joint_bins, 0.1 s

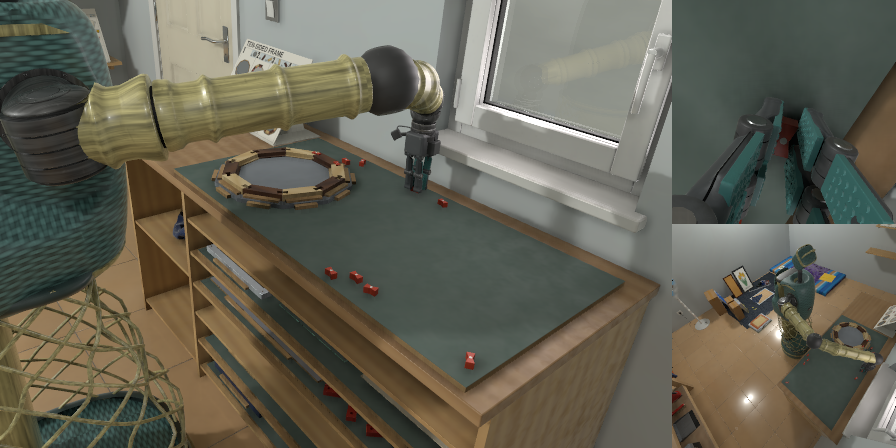R joints 100 20 62 67 -71 -72 -65, 931 -84 38, 0 0 -100, 96 29 0, 14. Torso joints 612. Base. Camera -25 -1106 625, 50 73 -46, 84 -54 5

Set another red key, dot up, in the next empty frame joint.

129 128 128 128 128 128 128 0 128 128 128 128
